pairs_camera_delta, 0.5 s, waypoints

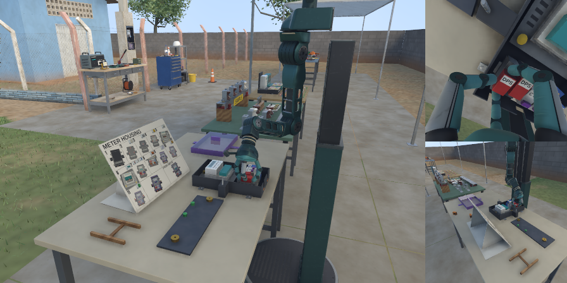R 143 165 1252, -3 97 25, 35 -22 91, 34, tips 0 -8 141, 29 17 151, -30 17 151. Base. Camera 646, 0 -94 -34

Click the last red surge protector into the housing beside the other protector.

position x=+0 y=+1 z=+0 rotation rx=+0.0 ry=-0.1 rz=+0.1 grip=+43 thumb thumb_x=+0 thumb_y=-31 thumb_z=+12 index index_x=+15 index_y=+8 index_z=+2 middle middle_x=-15 middle_y=+8 middle_z=+2
